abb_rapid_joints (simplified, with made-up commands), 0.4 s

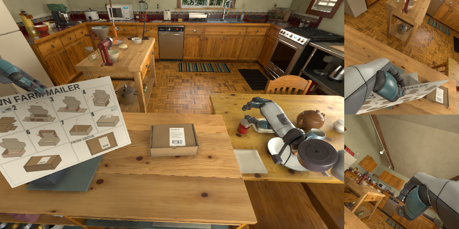R joints 74 76 -81 124 126 29 -53, 677 -237 247, 74 37 -57, 51 25 82, 18, tips 21 38 153, 30 77 155, 6 77 154. L joints 78 102 -53 111 115 -71 70, 508 508 388, -1 -78 -62, -63 -48 61, 0, tips 21 -50 152, 29 -67 154, 5 -70 154. Torso joints 525. Base. Head 9 41. Camera 165 13 648, 74 11 -66, 15 -99 0
T_ROB_R: MoveAbsJ [73.6,76.4,-81.4,124.2,125.7,28.9,-52.8], v10, fine, tool0;
T_ROB_R: g_MoveTo 18.2;
T_ROB_R: Set_thumb [21.3,38.3,153.4];
T_ROB_R: Set_index [29.5,76.7,154.8];
T_ROB_R: Set_middle [6.0,77.1,154.2];
T_ROB_L: MoveAbsJ [78.0,102.1,-52.7,111.0,114.7,-71.0,70.3], v10, fine, tool0;
T_ROB_L: g_MoveTo 0.0;
T_ROB_L: Set_thumb [21.0,-50.0,152.5];
T_ROB_L: Set_index [29.5,-66.6,154.1];
T_ROB_L: Set_middle [5.2,-70.5,153.6];
Set_torso [524.8];
Set_base [0.0,0.0,0.0];
Set_head [8.7,41.2];

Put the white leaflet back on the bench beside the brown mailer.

T_ROB_R: MoveAbsJ [73.5,76.4,-81.4,124.2,125.6,28.8,-52.7], v10, fine, tool0;
T_ROB_R: Set_thumb [21.7,38.1,153.5];
T_ROB_R: Set_index [29.5,76.8,154.9];
T_ROB_L: MoveAbsJ [77.1,97.0,-48.8,119.1,113.5,-72.1,75.1], v300, fine, tool0;
T_ROB_L: Set_thumb [24.8,-76.0,141.2];
T_ROB_L: Set_index [28.6,-48.7,146.6];
T_ROB_L: Set_middle [6.0,-61.6,149.5];
